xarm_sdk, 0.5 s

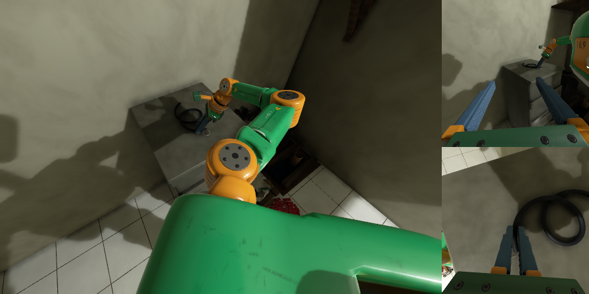R 254 -505 27, 52 13 -84, 26 -97 2, 9. L 316 105 208, 22 -97 -8, -98 -22 2, 80. Camera 89 -105 495, 9 -57 -82, -98 -18 1
right.set_servo_cartesian([254.0, -504.5, 27.4, 178.9, -32.5, 15.6])
right.set_gripper_position(99)
left.set_servo_cartesian([316.0, 105.0, 208.4, 164.7, -85.0, -62.2])
left.set_gripper_position(850)

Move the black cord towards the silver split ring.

right.set_servo_cartesian([248.3, -492.4, 24.0, 180.0, -32.6, 16.7])
right.set_gripper_position(64)
left.set_servo_cartesian([315.9, 105.0, 207.5, 162.8, -85.0, -60.3])
